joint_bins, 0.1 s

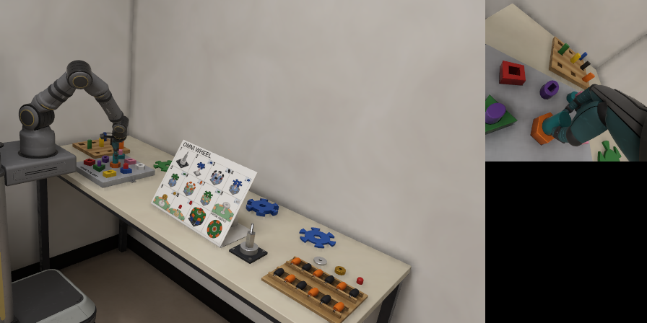R joints 65 39 48 123 20 27 -103, 412 -23 884, 0 -1 -100, 50 86 -1, 12, tips 12 22 104, 12 56 105, 6 38 52. Torso joints 589. Base. Camera -680 -1651 1597, 74 58 -33, 65 -75 13

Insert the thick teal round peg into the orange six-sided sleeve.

127 130 127 128 128 127 128 0 128 128 128 128 128 128 128 128 128 128 128 128 128
